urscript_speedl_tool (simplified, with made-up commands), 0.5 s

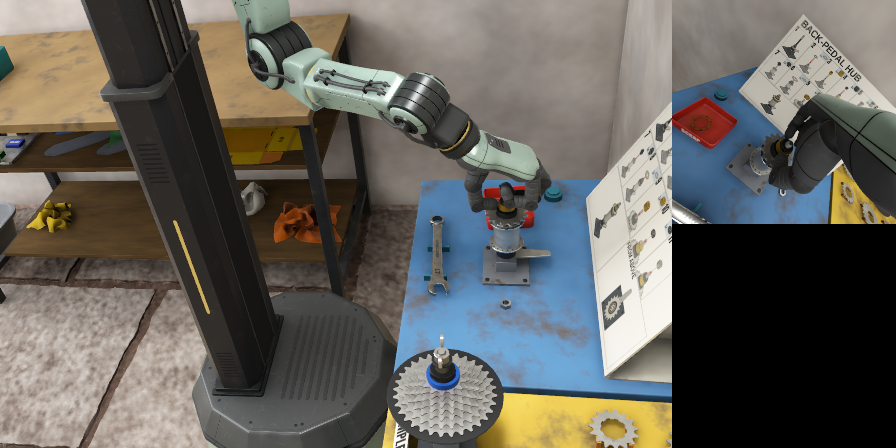R 181 728 900, 4 100 -1, 100 -4 -1, 17, tips 22 31 129, 23 82 130, 8 53 89, -13 49 80. Base. Camera 1679, -9 62 78, 99 14 0

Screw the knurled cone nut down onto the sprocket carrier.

speedl(in_tool([0.003, 0.004, 0.001, 0.00, 0.05, -1.41]), a=5)
rq_move(216)
set_thumb([0.000, 0.000, 0.000])
set_index([0.000, 0.000, 0.000])
set_middle([0.000, 0.000, 0.000])
set_ring([0.000, 0.000, 0.000])
set_base([0.000, 0.000, 0.000])
